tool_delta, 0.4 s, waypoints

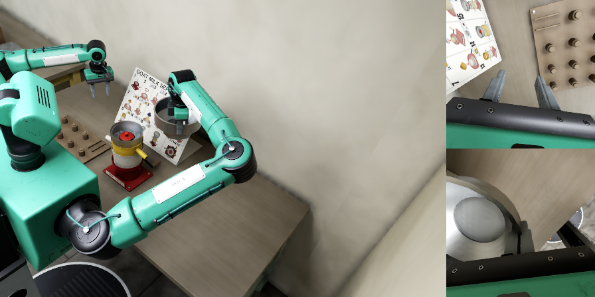R -34 846 990, 2 100 -2, 13 -2 -99, 2. L -401 957 1308, 0 100 0, -87 0 -49, 50. Base. Camera 1171, 10 67 73, 99 -15 0

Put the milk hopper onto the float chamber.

R361467466501500501498 L500500500 B500500500
